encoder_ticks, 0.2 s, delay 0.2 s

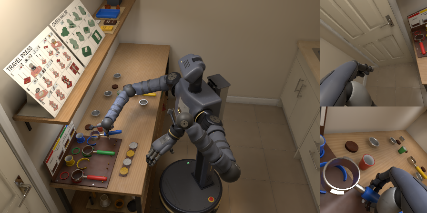R joints 68 33 -81 80 51 -114 142, 561 -279 72, 0 0 -100, -15 -99 0, 21, tips 15 27 124, 24 63 125, 6 63 125, -10 42 56, -22 42 51. L joints 112 73 -60 112 92 -106 39, 421 350 485, 0 0 -100, -100 0 0, 96, tips 15 12 123, 21 -106 124, 4 -106 125, -13 -107 122, -28 -104 102. Torso joints 692. Base. Camera 710 1037 1440, -29 -69 -66, -92 40 -1
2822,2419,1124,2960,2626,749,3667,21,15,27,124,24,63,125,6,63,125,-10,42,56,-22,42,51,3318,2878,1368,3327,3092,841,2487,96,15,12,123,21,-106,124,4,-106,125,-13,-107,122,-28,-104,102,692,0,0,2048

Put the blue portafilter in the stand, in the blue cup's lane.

2863,2296,1092,2707,2728,753,3790,6,17,47,118,23,54,122,5,53,121,-11,42,57,-22,42,51,3319,2878,1369,3327,3094,840,2487,96,15,12,123,21,-106,124,4,-106,125,-13,-107,122,-28,-104,102,692,0,0,2048
